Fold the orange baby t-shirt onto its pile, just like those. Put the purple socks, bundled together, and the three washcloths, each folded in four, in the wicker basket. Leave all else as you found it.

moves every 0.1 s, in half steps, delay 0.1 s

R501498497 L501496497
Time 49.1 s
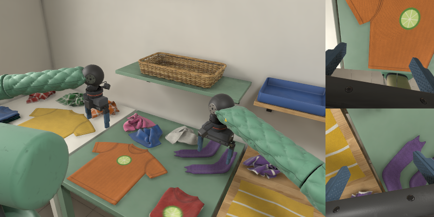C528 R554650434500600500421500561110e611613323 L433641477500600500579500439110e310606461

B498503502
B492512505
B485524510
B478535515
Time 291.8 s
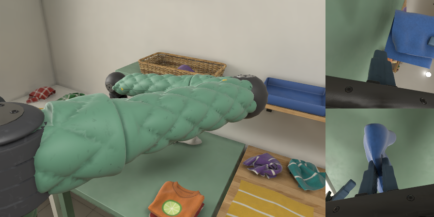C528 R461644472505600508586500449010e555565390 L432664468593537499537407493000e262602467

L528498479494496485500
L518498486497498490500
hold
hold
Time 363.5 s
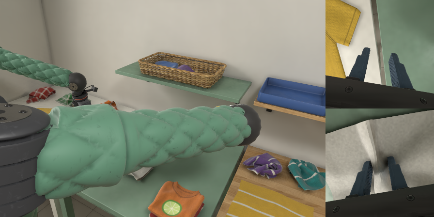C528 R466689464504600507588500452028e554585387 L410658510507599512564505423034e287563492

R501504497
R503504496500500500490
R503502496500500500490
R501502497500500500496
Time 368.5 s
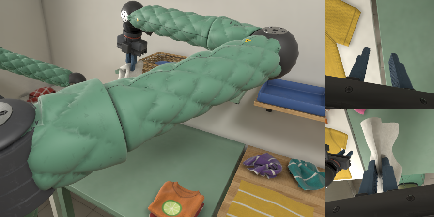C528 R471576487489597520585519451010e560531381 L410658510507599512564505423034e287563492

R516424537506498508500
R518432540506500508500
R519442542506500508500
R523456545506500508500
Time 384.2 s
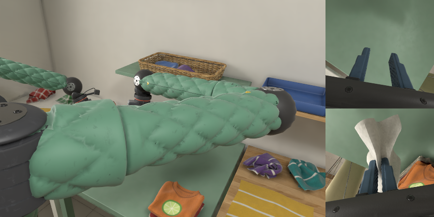C528 R480640459489597481597515519008e566567374 L427657496551583478494478403034e280571488

R514486493511472499500 L522496477502516481500
R511486495511472499500 L523494479502516481500
R511486495511470499500 L522496477502516481500
R512488494511470499500 L526496476502514481500
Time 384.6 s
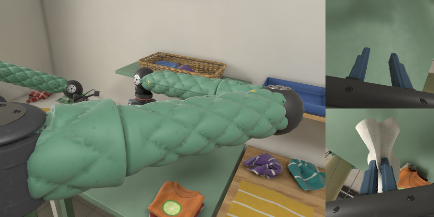C528 R482637458493599488589511543008e568564370 L432657491559575470477481405034e280577487

R512488494509470500500 L526496476501514479500
R512488492509470500500 L528494476501514479500
R510488493508470498500 L528494476502514481500e520530503
R510488493508470498500 L531496473503514480500e522532504
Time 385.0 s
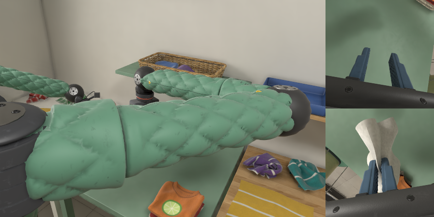C528 R485635457495600493580508560008e569563367 L437657487565567465466485407034e281581486

R512490494508470498500 L533496472503512480500
R512492494508470498500e504490494 L532496470503512480500
R510492493505470497500e503492496 L530494471503512480500
R508492494505474497500e500496500 L529494474503510480500
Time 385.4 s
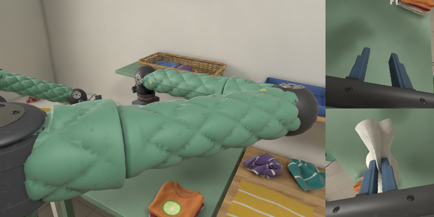C528 R487634457499600498562503578008e571560364 L444656481571557459454494411034e284589486

R508496494504476498500e500500500 L527496477503508483500
R506496495504482498500e500502500 L520496483501506488500
R504496495502486499500 L514496488503504492500
L507498492
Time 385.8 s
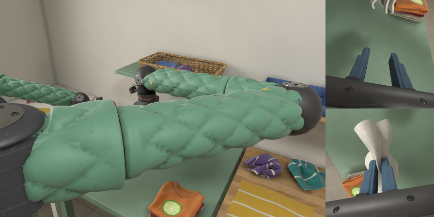C528 R488633456500600500551500586008e572559363 L449656478574551457450500414034e286595485

L504496494499500498500
hold
hold
hold
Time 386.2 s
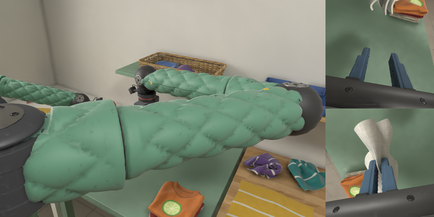C528 R488633456500600500550500586008e572559363 L449656478575550456450500414034e286596485

hold
hold
hold
hold
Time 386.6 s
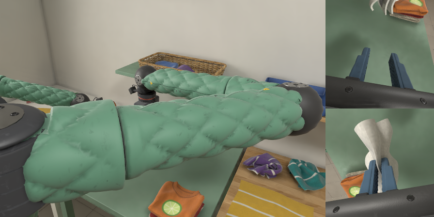C528 R488633456500600500550500586008e572560363 L449656478575550456450500414034e286596485

hold
hold
L505496497501500497500
L513494495498500496497
L521492494497500495500
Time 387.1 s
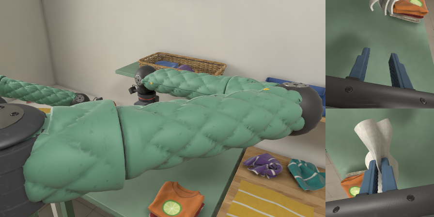C528 R488633456500600500550500586008e572560363 L450656478575549456450500414034e287597485

L528490493496500493500
L534490492495500489500e532530501
L538488492494500488500
L539490489495500489500
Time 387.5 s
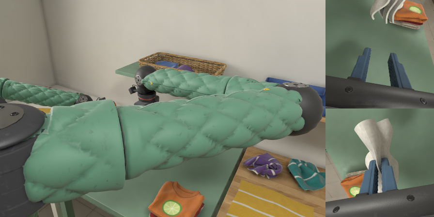C528 R488633456500600500550500586008e572559363 L455654477578544455450500414031e290600485

L538494487495500491500
L538490487495500491500
L538494487495500491497
L538494487495500491500
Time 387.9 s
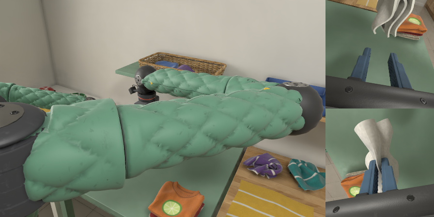C528 R488633456500600500550500586008e572559363 L464653475581535453449500414031e298608485

L537498485495500491500e539534498
L537498485495498491500
L537500485496498493500
L537502484497500495500
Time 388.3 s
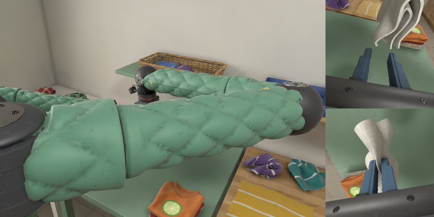C528 R488633456500600500550500586008e572559363 L472653472583529452450500414028e304615484

L536502482498500496500
L533502481499500498497
L533504481e540514504
L528504481e539510505
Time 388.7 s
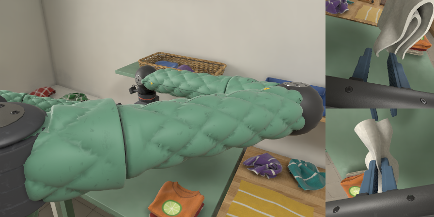C528 R489633456500600500550500586008e572559363 L480654469583526451449500414028e310618484

L525504483e535510502
L518504486
L513500491
hold
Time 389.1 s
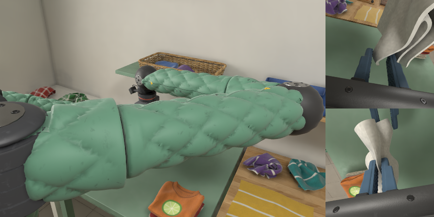C528 R489633456500600500550500586008e572559363 L485656466583526451449500414025e315619484

L501498497
hold
hold
hold
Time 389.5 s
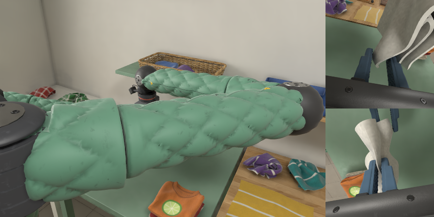C528 R489633456500600500550500586008e572559363 L485656466583526451449500414025e315619484

hold
L499496498
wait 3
L497496499500500500475
hold
hold
L500498496
hold
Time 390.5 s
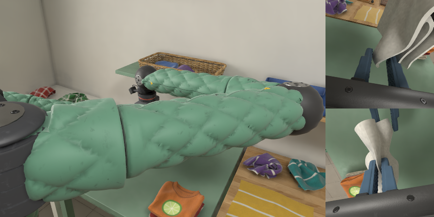C528 R489633456500600500550500586008e572559363 L485656466583526451449500414025e315619484

hold
hold
hold
hold
